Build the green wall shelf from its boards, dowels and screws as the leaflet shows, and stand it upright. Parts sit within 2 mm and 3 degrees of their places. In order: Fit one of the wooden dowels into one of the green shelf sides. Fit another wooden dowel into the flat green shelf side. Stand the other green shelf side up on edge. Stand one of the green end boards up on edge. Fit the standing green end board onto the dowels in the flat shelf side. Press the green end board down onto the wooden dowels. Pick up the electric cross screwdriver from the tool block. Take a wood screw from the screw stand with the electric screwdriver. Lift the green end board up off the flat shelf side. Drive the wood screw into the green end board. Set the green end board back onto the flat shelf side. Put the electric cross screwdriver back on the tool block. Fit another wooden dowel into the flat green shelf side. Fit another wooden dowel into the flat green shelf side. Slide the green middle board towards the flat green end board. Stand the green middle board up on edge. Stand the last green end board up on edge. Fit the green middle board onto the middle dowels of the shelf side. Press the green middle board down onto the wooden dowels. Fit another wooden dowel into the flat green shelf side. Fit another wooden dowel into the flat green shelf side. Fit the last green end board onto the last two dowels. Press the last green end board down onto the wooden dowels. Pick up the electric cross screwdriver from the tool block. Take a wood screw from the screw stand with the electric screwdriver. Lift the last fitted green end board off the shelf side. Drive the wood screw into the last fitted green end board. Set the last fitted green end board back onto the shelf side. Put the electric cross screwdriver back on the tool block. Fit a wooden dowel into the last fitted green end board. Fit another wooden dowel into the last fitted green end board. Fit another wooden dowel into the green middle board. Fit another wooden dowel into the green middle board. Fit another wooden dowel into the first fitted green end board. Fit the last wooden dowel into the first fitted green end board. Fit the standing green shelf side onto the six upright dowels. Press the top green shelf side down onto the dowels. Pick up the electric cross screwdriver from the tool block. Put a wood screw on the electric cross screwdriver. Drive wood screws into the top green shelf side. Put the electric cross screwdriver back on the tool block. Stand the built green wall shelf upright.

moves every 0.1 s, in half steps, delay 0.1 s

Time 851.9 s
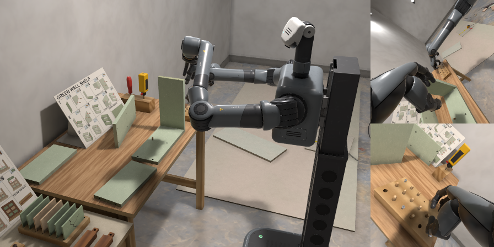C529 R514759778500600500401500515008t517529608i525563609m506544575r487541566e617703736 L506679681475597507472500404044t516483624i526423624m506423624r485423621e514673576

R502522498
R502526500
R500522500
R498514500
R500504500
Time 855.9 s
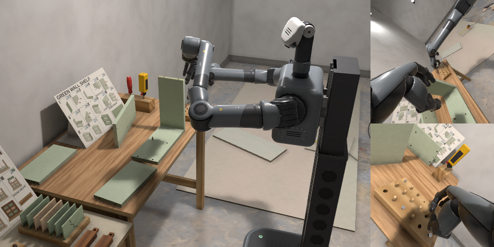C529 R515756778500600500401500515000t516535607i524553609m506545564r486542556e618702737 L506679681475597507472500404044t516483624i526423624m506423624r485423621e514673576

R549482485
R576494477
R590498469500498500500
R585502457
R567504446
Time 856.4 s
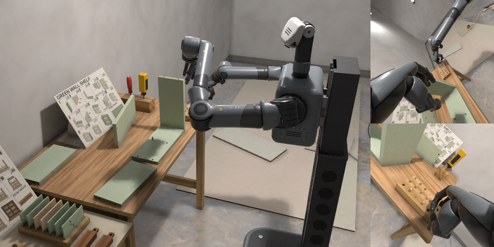C529 R533754770500600501401499515000t516535607i524553609m506545564r486542556e641698736 L506679681475597508472500404044t516483624i526423624m506423624r485423621e514673576

R536504432
R509504418
R486506407
R470508398
R462506395
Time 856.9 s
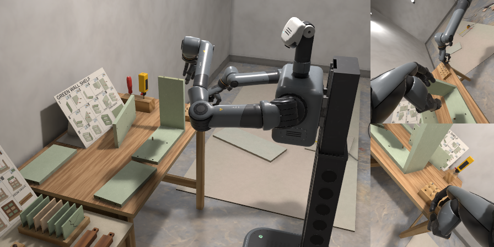C529 R535755748500600501401500515000t516535607i524553609m506545564r486542556e647701733 L506679681475597507472500404044t516483624i526423624m506423624r485423621e514673576

R458506395498498500500
R458506395
R461504393
R461504393
R460506395
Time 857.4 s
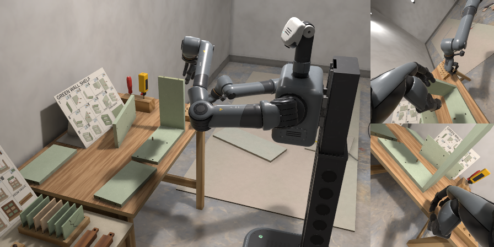C529 R523756720500600500401500514000t516535607i524553609m506545564r486542556e636712730 L506679681475597507472500404044t516483624i526423624m506423624r485423621e514673576

R460506395
R461506393t505514494i499487491
R460506393
R460504397
R456504403
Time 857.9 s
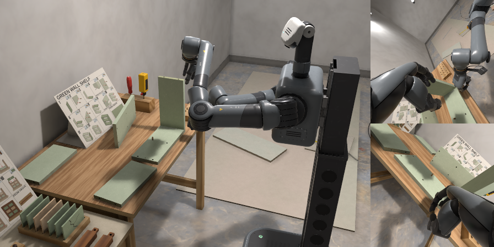C529 R511757691500600500401500514000t516536608i524553609m506545564r486542556e618724721 L506679681475597507472500404044t516483624i526423624m506423624r485423621e514673576

R451504415
R440504438
R426502463e424498473
R412500491
R403498514
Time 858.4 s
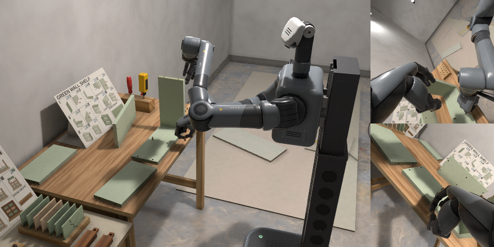C529 R493758677501600500401501514000t516536608i524553609m506545564r486542556e597726712 L506679681475597507472500404044t516483624i526423624m506423624r485423621e514673576

R406498524
R420500525500500502500
R451512519
R477522511
R494518506
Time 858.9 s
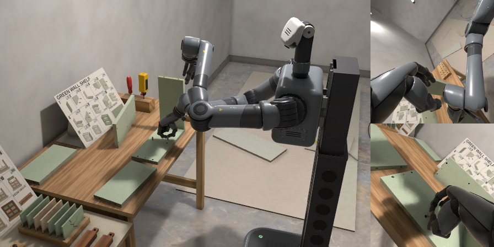C529 R476761682501600500401501513000t516536608i524553609m506545564r486542556e585721708 L506679681475597507472500404044t516483624i526423624m506423624r485423621e514673576

hold
hold
hold
R498508502t505514492i499485489
R496514502t505515492
R496512500
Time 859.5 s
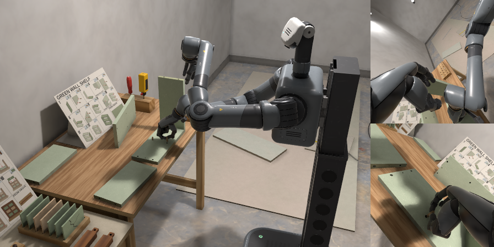C529 R475763683500600500401500514000t517536608i524553609m506545564r486542556e585722708 L506679681475597508472500404044t516483624i526423624m506423624r485423621e514673576

R498508500
R500508500
R502510500
R500512500
R500514500
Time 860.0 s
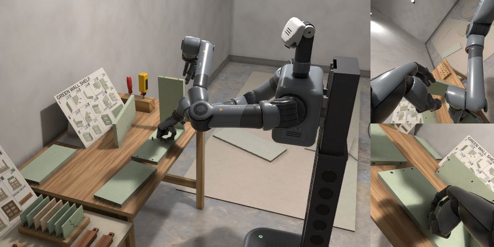C529 R475765683500600500401500514000t517535608i524553609m506545564r486542556e585722707 L506679681475597508472500404044t516483624i526423624m506423624r485423621e514673576

R500512500
hold
hold
R500506502t502508496i499492495
R500502502t500501500i500499500
R500500502t500499500i500501500
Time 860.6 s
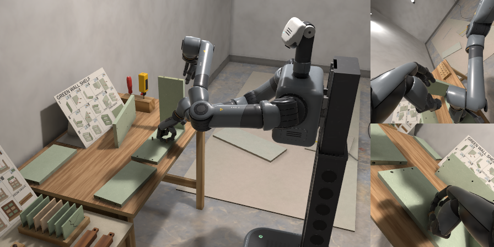C529 R475765683500600500401500514000t516534608i524553609m506545564r486542556e585722707 L506679681475597508472500404044t516483624i526423624m506423624r485423621e514673576

R500498500t500498500i500502500
R498482500t500498500i500503500
R496468500t500497500i500503500
R486476499t501494500i501509500m500499504r500499504
R480496497t501496500m500500506r500498506
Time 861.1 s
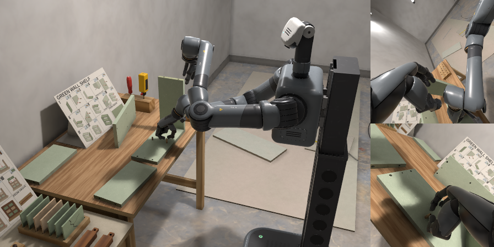C529 R473761683500600500401500514004t516530608i525557609m506545564r487542557e583721707 L506679681475597508472500404044t516483624i526423624m506423624r485423621e514673576

R484510497t501499500m500500506r500497507
R494518500i500502500m500500506r500499506
R500524502m500500505r500500505
R502532502m500499504
R500536502
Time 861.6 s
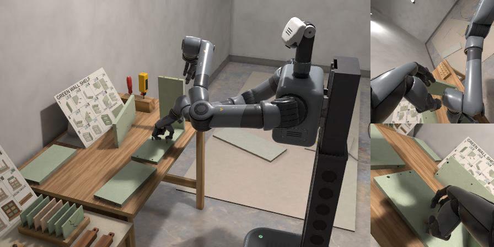C529 R471763682500600500401500514008t517530606i525563609m506544574r487540566e582721705 L506679681475597508472500404044t516483624i526423624m506423624r485423621e514673576

R500540502t500500502
Rt500500503m500500501
R500534504
Rt501500504
hold
R498530504t501499505e504500504
R498514504
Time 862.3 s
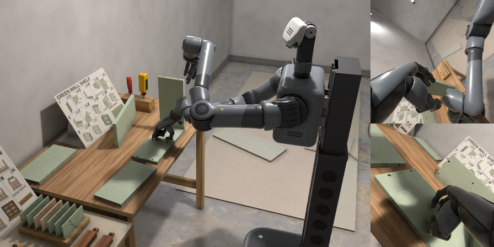C529 R472764682500600500401500513007t517530605i525563609m506544575r487540567e582721706 L507678681475597508472500404044t516483624i526423624m506423624r485423621e514673576

R502494502t501499506
R518478497t501498505
R539464488
R565460480t500500499
R584468475t499501497
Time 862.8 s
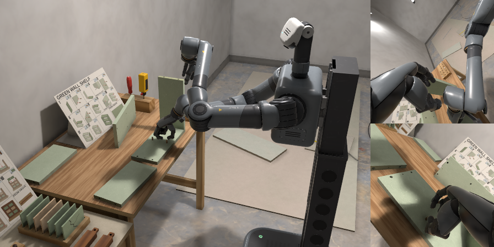C529 R477759681500600500401500514008t518528611i525563609m506544575r487540567e587722709 L505679681476597507472500404044t516483624i526423624m506423624r485423621e514673576

R590476474
R588478473
R582480475
R573480479
R559484482e531502512
